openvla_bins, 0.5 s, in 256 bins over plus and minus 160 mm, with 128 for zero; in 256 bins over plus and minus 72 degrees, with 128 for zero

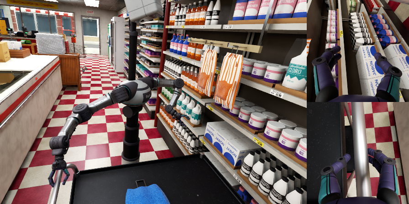R -405 350 746, 11 97 -23, -95 4 -31, 26, tips 0 -18 96, 8 20 97, -8 18 97. L 248 151 1298, 71 53 -47, -28 81 51, 56, tips 0 34 95, 8 -33 96, -8 -33 97. Camera 1560, 8 -92 -37

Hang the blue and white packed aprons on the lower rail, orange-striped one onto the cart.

181 126 145 128 128 128 70 128 128 128 128 123 127 128 126 128 128 128 128 128 128 128 172 128 128 128 128 128 128 128 128 128
